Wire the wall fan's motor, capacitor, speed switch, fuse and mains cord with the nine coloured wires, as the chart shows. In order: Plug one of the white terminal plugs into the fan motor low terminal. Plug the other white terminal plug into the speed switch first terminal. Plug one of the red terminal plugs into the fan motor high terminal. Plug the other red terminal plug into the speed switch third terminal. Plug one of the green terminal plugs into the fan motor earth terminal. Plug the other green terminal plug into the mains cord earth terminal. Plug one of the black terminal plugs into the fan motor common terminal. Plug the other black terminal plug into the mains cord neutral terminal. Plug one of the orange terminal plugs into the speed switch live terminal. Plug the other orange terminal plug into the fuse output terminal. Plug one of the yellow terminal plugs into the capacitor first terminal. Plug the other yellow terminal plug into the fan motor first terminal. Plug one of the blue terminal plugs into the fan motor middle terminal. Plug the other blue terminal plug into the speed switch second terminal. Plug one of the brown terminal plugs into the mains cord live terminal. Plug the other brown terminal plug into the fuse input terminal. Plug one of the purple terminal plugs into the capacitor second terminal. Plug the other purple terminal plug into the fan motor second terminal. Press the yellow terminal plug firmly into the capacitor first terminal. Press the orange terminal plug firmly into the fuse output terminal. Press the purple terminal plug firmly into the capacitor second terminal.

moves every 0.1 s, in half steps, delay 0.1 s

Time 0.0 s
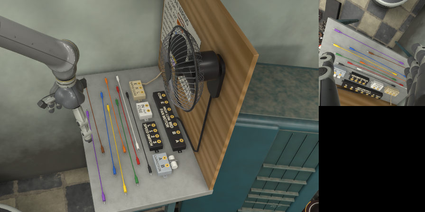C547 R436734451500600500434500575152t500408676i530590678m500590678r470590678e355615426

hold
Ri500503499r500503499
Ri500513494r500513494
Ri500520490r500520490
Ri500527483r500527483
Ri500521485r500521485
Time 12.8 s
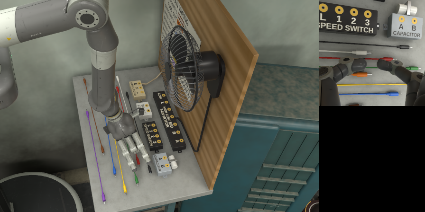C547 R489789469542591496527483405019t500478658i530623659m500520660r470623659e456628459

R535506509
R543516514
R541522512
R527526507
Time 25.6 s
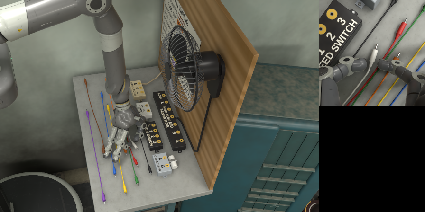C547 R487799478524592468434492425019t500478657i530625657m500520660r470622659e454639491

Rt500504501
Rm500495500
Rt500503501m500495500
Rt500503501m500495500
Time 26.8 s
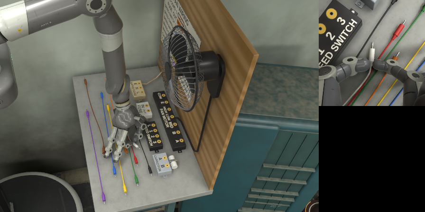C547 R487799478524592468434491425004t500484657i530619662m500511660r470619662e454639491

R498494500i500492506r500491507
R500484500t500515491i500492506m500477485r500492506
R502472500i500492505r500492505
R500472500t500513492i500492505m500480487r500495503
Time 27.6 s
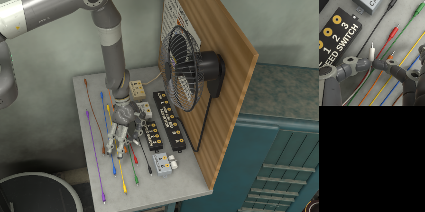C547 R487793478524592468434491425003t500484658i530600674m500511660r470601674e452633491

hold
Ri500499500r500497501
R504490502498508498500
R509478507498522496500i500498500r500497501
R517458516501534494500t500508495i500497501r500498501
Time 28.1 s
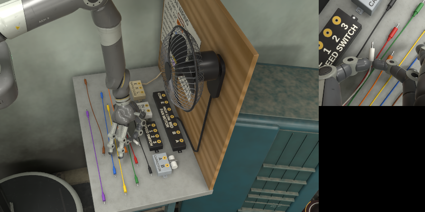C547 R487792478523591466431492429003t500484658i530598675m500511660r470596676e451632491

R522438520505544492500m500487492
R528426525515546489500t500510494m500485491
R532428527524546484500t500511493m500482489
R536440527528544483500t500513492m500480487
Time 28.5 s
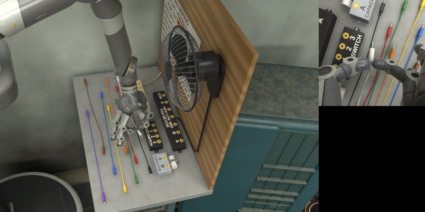C547 R493778483519592467411503455003t500484658i530595676m500511660r470595676e448620486

R541454534534540483500t500514491m500478486
R547468537540538484500t500515490m500477484
R551478539544536484500
R552486541546532484500
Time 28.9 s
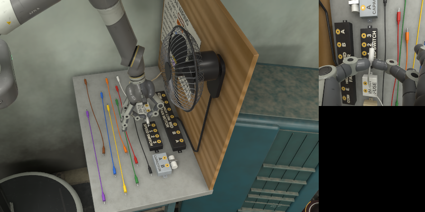C547 R502769492524596486403523488003t500484658i530595676m500511661r470595676e446614479

R552492541548530486500
R552492541551530489500
R550494541553528489500
R549496539553528489500
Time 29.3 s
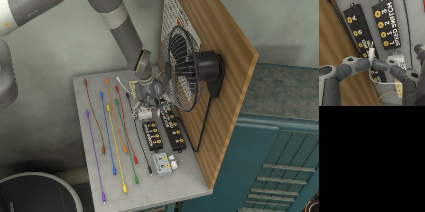C547 R514766502533593514407530522003t500484658i530595676m500511660r470595676e449615473

R547498539553526491500
R545504536555524493500
R539512530555524493500
R532524525555524495500
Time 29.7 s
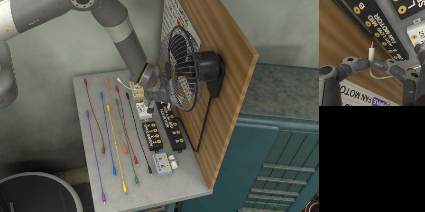C547 R524766510544580541416520551003t500484658i530595676m500511660r470595676e454624463

R524536522553522497500
R515548515538514498500
R507558507518506498500
R501552506
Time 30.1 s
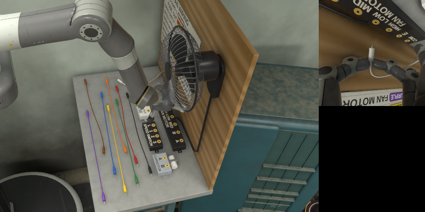C547 R530774515552564557425503566003t500484658i530595676m500511660r470595676e460641455

R499536506
R500518502
Rt500512493i500498501m500482489r500498501
Rt500509495i500496502m500487492r500496501
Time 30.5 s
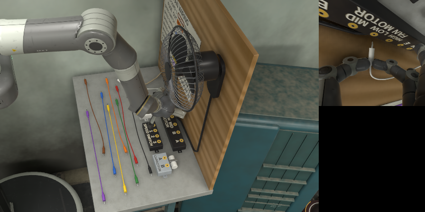C547 R530781516553563557425502566003t500484658i530595676m500511660r470594677e462646455

Rt500508495i500498501m500488493r500498501
Rr500501500
R500508500504500504500i500501499r500502499
R500516498509500509500
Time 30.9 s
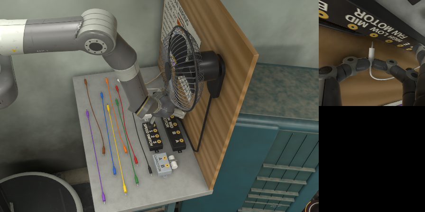C547 R530781516552563557425502566003t500484659i530592677m500511661r470593677e462647455

R500516498507500509500
R500512498i500502499r500501499
R500508502
R498508500i500501500
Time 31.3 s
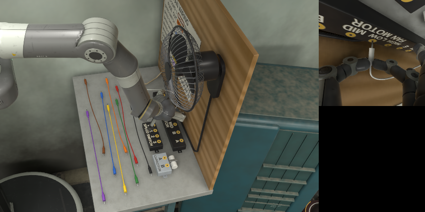C547 R530784516549563560425496566003t500484659i530594676m500511661r470593676e462651452

R496506498498500504500
R492504495491500507500
R487506493483498510500t500510494m500485491r500501500
R485506491477498512500t500511493m500483489
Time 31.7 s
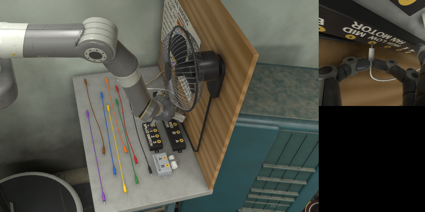C547 R529785515547567557425496566003t500484659i530594676m500511661r470594676e462648454

R489508493475500512500t500513493m500481488
R494510497475500512500t500514491m500478486
R496514500483500510500t500516490m500476484
R498514500
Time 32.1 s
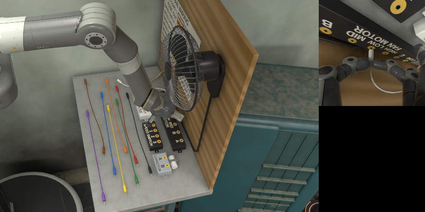C547 R527786514541579545425502566003t500485659i530594676m500511661r470595676e461643460

R498518498498500502500
R498522498
R498522500
R500518502
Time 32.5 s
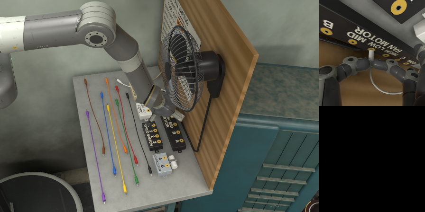C547 R527788514540580544425502566003t500485658i530594676m500511660r470595676e461644461

hold
hold
R498510500
R498504500
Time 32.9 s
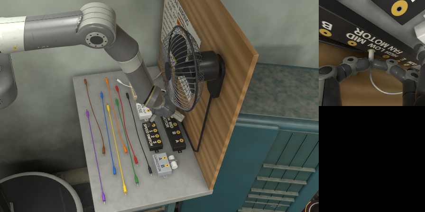C547 R528788514540581544425502566003t500485659i530594676m500511660r470595676e461644461

R498500500
R498498500
R498496500
Rt500513492i500499500m500480488r500498501
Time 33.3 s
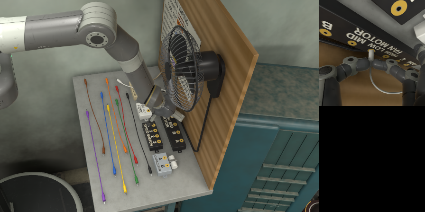C547 R527788514540581543425502566003t500484659i530594676m500510661r470595676e461644460

Rt500514492m500480487
R500498500t500515490m500478485r500499500
Rt500516490i500501500m500477484r500501500
Rt500511493i500509496m500484489r500509496
Rt500501496i500517491m500498495r500520489
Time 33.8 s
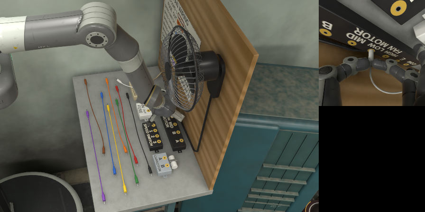C547 R527788514540581544425502566003t500484659i530595676m500510661r470596676e461644460

Rt500494499i500525485m500509499r500519489
Rt500493499i500520488m500510499r500516489
Rt500492501i500518487m500510501r500514489
Rt500496500i500519486m500504500
